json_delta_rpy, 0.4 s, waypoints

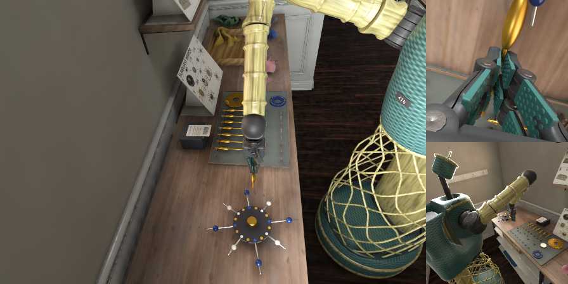R 683 -70 95, 1 0 -100, 94 -34 1, 4. Camera 869 554 966, -4 -68 -73, -97 20 -13

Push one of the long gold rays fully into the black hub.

{"arm": {"position": {"x": -20.2, "y": 46.9, "z": -0.6}, "rotation": {"roll": 0.3, "pitch": -0.1, "yaw": 34.0}, "grip": 0.00}}
